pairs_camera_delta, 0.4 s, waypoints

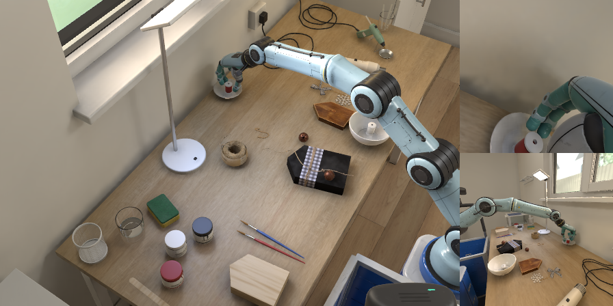R -1 -258 1924, -5 61 79, -72 -57 39, 39, tips 18 28 148, 28 84 149, 8 84 149, -12 48 77, -25 47 70. Camera 1346, 0 -65 -76

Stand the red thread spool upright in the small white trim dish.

position x=+16 y=-34 z=-62 grip=+15 thumb thumb_x=+0 thumb_y=-8 thumb_z=+0 index index_x=+0 index_y=+8 index_z=+0 middle middle_x=+0 middle_y=+7 middle_z=+0 ring ring_x=+0 ring_y=+0 ring_z=+1 little little_x=+0 little_y=+0 little_z=+0
